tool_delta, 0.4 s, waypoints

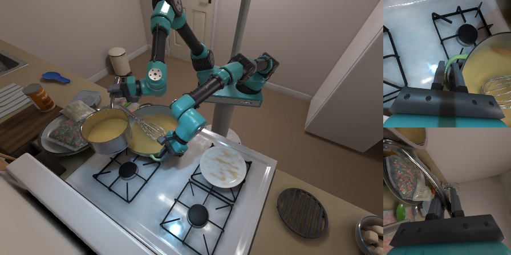R -327 470 591, -97 0 -22, -1 -100 6, 16. L -104 629 376, -61 70 -35, -50 0 87, 14. Camera 730, 1 76 65, 100 -1 0

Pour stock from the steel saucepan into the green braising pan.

R437529455498499494484 L498499500499500502486
